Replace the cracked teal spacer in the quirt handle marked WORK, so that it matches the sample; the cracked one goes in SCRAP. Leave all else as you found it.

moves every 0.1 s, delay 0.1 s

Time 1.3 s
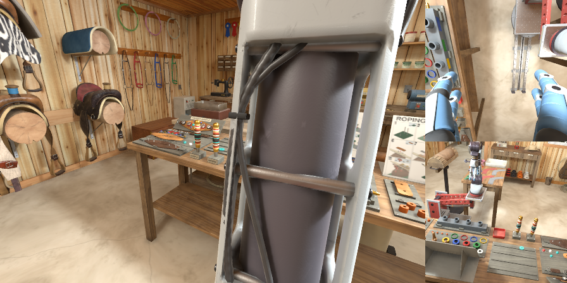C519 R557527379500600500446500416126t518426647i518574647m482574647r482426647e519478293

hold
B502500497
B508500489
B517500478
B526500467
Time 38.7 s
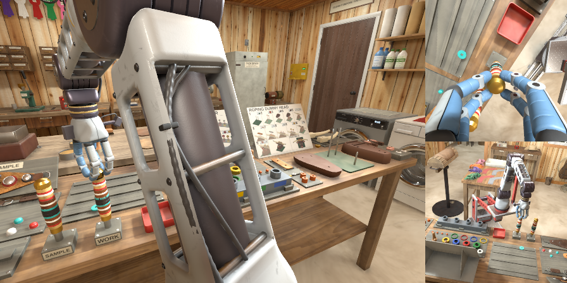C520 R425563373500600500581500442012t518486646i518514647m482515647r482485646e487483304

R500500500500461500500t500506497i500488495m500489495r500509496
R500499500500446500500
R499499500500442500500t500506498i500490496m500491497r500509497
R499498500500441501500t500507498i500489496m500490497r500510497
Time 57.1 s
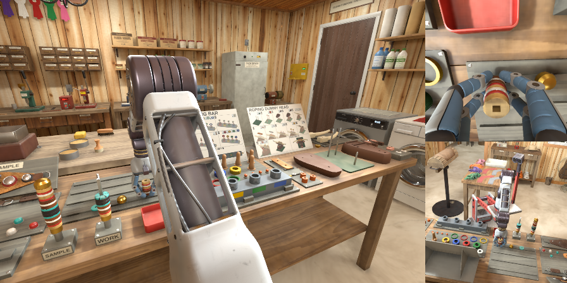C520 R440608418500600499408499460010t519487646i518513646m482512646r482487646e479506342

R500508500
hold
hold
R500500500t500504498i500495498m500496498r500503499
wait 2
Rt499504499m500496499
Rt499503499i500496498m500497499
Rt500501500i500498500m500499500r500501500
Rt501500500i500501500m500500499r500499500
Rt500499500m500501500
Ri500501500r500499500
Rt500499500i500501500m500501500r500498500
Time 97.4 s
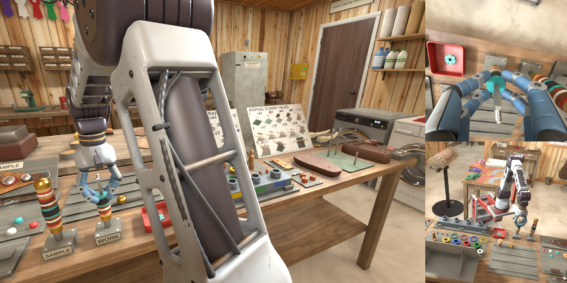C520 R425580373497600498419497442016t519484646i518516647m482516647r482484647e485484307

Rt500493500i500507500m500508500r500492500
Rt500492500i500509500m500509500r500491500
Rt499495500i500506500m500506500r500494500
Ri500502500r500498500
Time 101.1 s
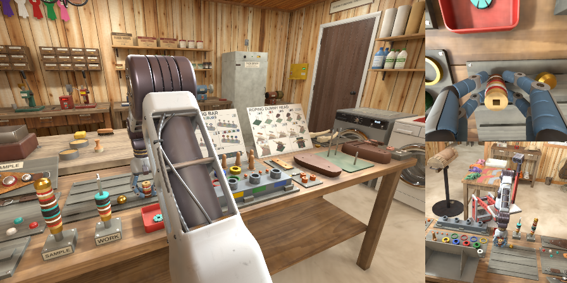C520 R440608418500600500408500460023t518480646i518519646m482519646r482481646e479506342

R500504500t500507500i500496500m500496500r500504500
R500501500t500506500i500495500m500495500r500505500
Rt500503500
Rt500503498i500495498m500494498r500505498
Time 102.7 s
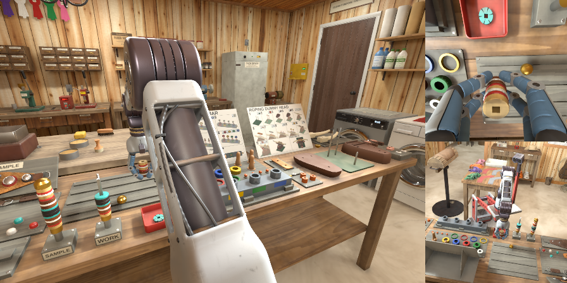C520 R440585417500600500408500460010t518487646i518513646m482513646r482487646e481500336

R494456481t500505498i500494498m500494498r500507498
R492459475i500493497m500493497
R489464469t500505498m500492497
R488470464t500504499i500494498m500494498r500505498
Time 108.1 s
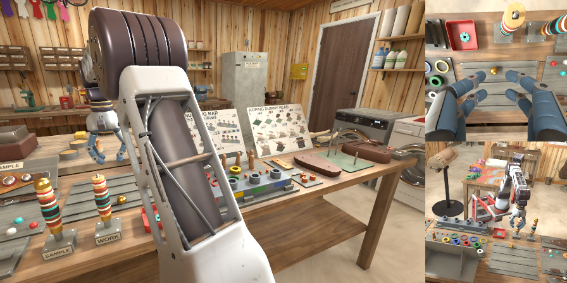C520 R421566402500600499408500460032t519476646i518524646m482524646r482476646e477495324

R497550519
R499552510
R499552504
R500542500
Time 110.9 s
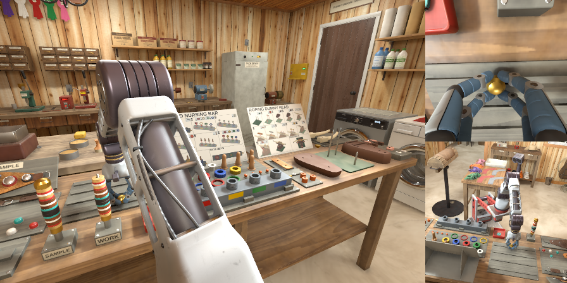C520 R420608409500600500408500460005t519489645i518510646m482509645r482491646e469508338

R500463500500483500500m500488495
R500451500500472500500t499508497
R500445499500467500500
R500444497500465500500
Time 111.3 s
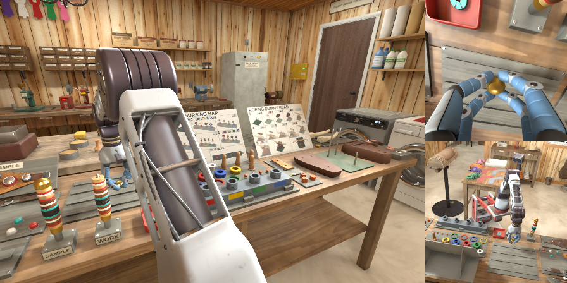C520 R420591409500600500425500434004t519489645i518510646m482509645r482491646e471504335

R501445491500464500500
R502447484500464500500
R504452474500464500500
R506459464500464500500
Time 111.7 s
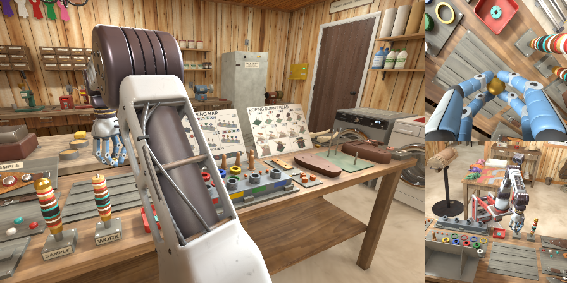C520 R420567404500600500469500405004t519489645i518510646m482509645r482491646e475498329

R507469455500464500500
R507480450500465500500
R507489451500467500500
R506497456499470500500
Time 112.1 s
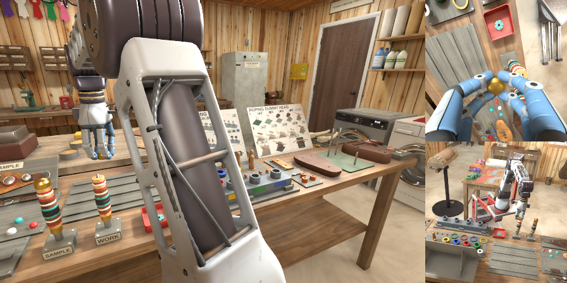C520 R423556384500600501522501402004t519489645i518510646m482509645r482491645e482487313

R504507470499477500500
R502514484500484500500
R501511495500492500500
hold
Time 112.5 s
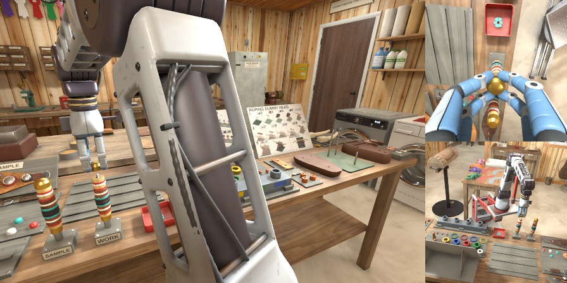C520 R425559373500600500551501414004t519489645i518510646m482509645r482491645e487483303

R500500500
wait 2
R500502500
R500504500
R500505500
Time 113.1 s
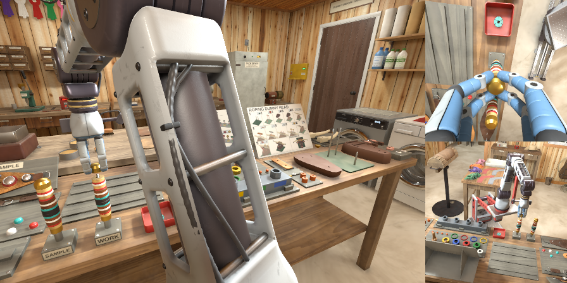C520 R425560373500600500551500414004t519489645i518510646m482509645r482491645e487483303

R500505500
R500506500
R500506500
R500504500
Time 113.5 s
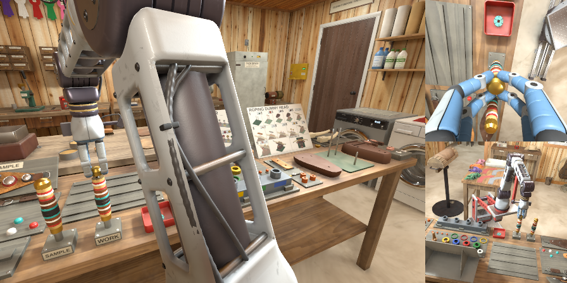C520 R425562373500600500551500414004t519489645i518510646m482509645r482491645e487483303

hold
hold
R500501500500524500500
R500501500500549500500
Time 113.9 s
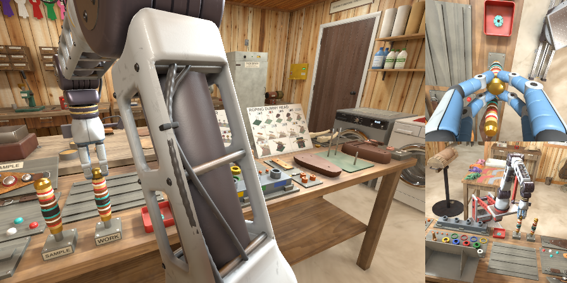C520 R425563373500600500548500412003t519490645i518509645m482509645r482492645e487483304

R500501500499558500500
R500501500499559500500
R500500500500559500500
R500501500500559500500
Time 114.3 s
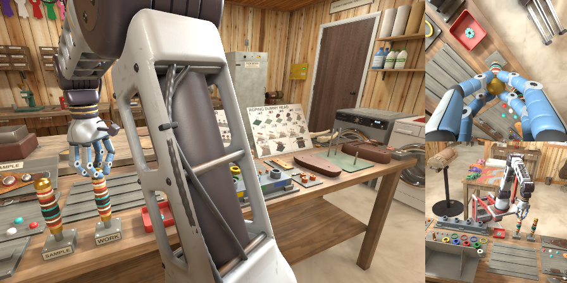C520 R425563373500600500464500407003t519490645i518509645m482509645r482492645e487483304

R500501500500559500500
R500501500500559500500
R500501500500559500500
R500501500499559500500
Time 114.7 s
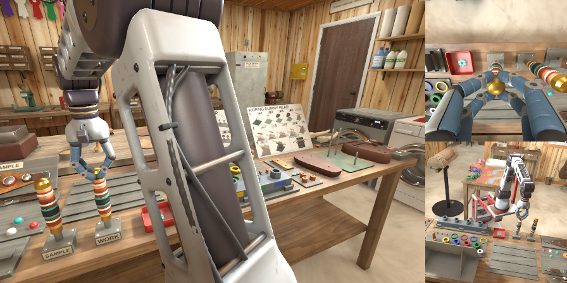C520 R425563373500600500405500469003t519490645i518509645m482509645r482492645e487483304

R500501500499559500500
R500500500500559500500
R500500500500559500500
R500501500500559500500
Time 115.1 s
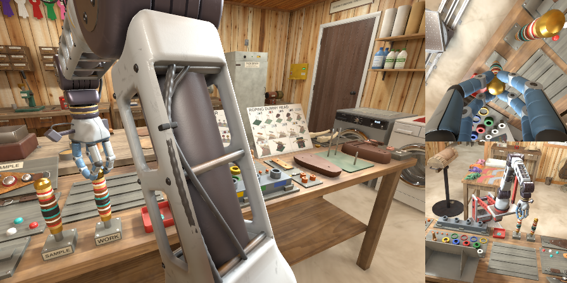C520 R425563373500600500416500554003t519490645i518509645m482509645r482492645e487483304

R500501500500559500500
R500501500500558500500
R500500500500558500500
R500500500500559500500
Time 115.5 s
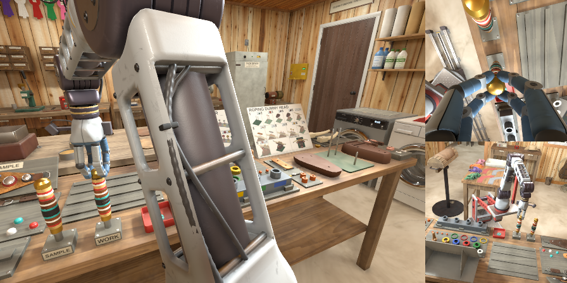C520 R425563373500600500488500599003t519490645i518509645m482509645r482492645e487483304

R500501500500559500500
R499501500500559500500
R499500500499559500500
R499501500499559500500
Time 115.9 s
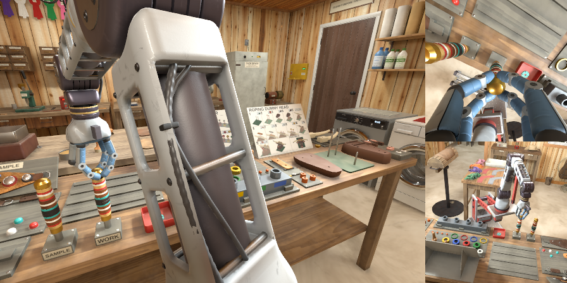C520 R425563373500600500569500572003t519490645i518509645m482509645r482492645e487483304

R499501500500559500500
R500501500500559500500
R500501500500559500500t500504498i500491496m500493497r500509496
R499501501499556500500t500496500i500502499m500503500r500497499
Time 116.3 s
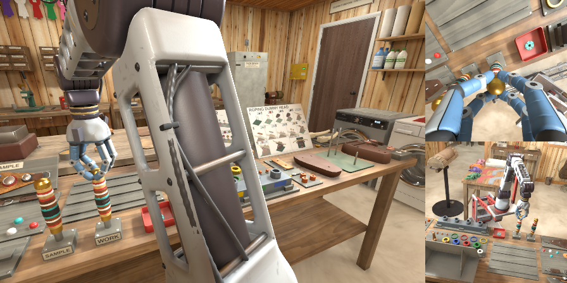C520 R425563373500600500600500492003t519490645i518509645m482509645r482492645e487483303

R499501501499539500500t499491501i500510501m500510501r500489501
R500501501500521500500t499490502i500511502m500511502r500488502
R500500500500511500500t499491502i500510502m500511502r500488502
R500500500500502500500t500497501
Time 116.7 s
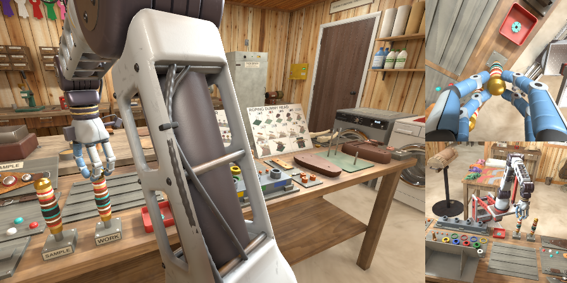C520 R425564373500600500583500445021t518481646i518518646m482518646r482482647e487483304

R500500500500478500500i500501500m500501500r500499500
R500500500500453500500t500501500
R500499500500442500500
R500499500501441500500i500499500
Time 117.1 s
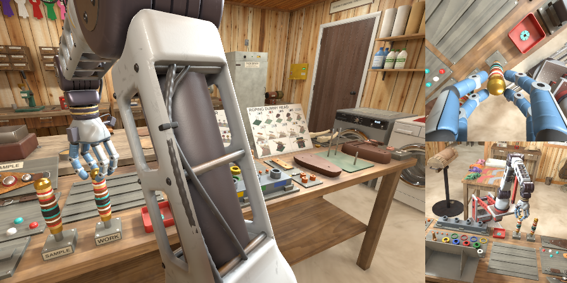C520 R425564373500600500599500485025t518479647i518521647m482521647r482479647e487483304

R500500500501441500500
R500500500500441500500
R500500500500440500500
R500499500500440500500
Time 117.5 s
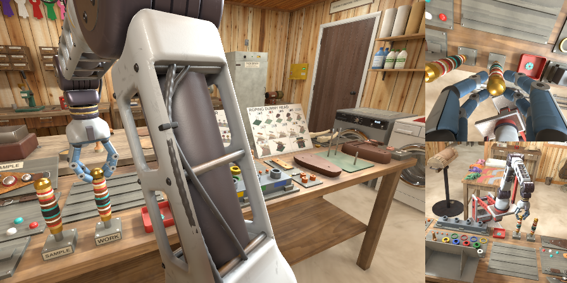C520 R425563373500600500574500568025t518480647i518520647m482521647r482480647e487483304

R500499500500441500500
R500500500500441500500
R500500500500441500500
R500500500500440500500
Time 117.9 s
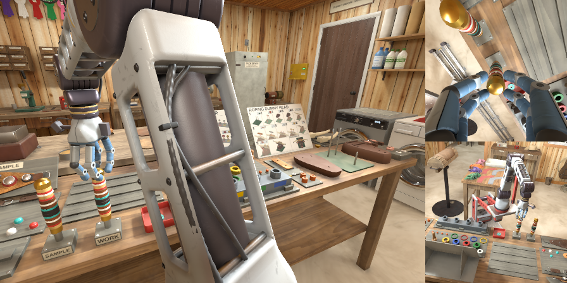C520 R425563373500600500493500600025t518480647i518520647m482520647r482480647e487483304

R500500500500440500500
R500499500500441500500
R500499500500441500500
R500500500500440500500
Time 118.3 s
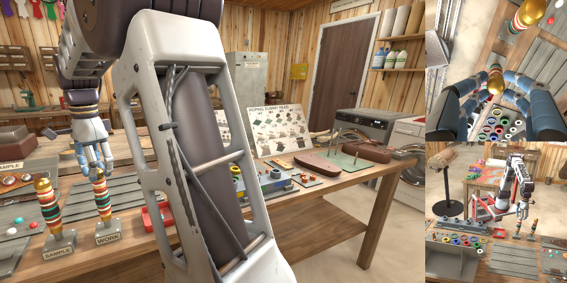C520 R425563373500600500418500557025t518480647i518520647m482520647r482480647e487483304

R500500500500440500500
R500500500500441500500
R500500500500441500500
R500500500500441500500
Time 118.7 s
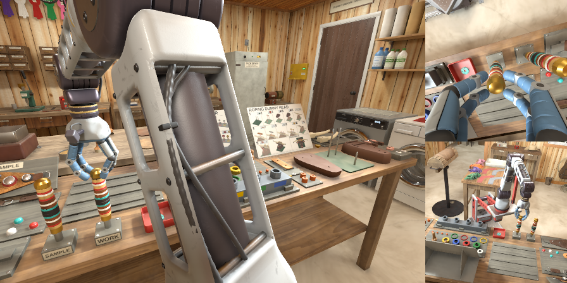C520 R425563373500600500404500472025t518480647i518520647m482520647r482480647e487483304

R500499500500441500500
R500499500500440500500
R500500500500440500500
R500500500500441501500
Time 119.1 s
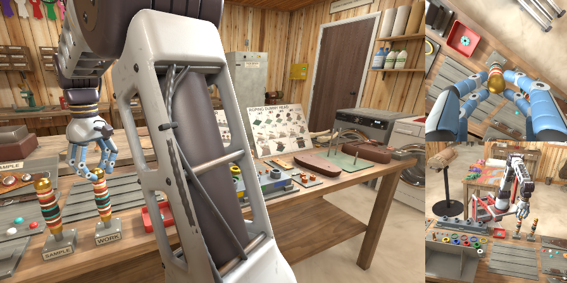C520 R425563373500600500462500407025t518480647i518520647m482520647r482480647e487483304

R500500500500441501500
R500499500501444500500t500503500i500498500m500498500r500502500
R500500500501462500500t500506500i500494500m500495500r500506500
R500500500500482500500
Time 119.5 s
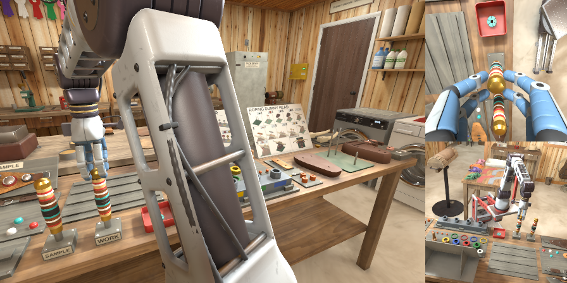C520 R425562373500600500543500410022t518481647i518519647m482520647r482480647e487483304

R500500500500494500500t500505500i500494500m500495500r500506500
Rt500502499i500497499m500498499r500503499
R500500500500500500500t500505498i500492497m500493497r500507497
R500500500t500508497i500488495m500489496r500511495
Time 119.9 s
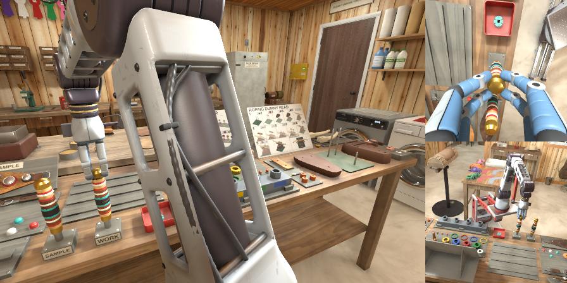C520 R425563373500600500551500414012t518486647i518514647m482515646r482486647e487483304

R500499500500504500500t500507497i500491496m500491497r500509496
R500499500500524500500t500507497i500491496m500491497r500509497
R500499500500546500500
R500499500500557500500i500490497m500491497r500509497
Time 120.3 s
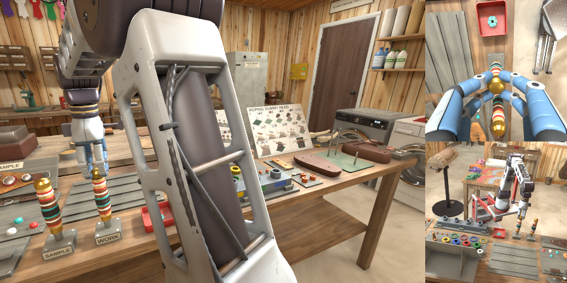C520 R425563373500600500529500404008t518488646i518512646m482513645r482489645e487483304

R500499500500559500500t500507497i500490496m500490496
R500499500499559500500t500508497i500488495m500488496r500511496
R500499500499559500500t500510496i500486494m500487495r500512495
R500499500500559500500m500487495r500513495
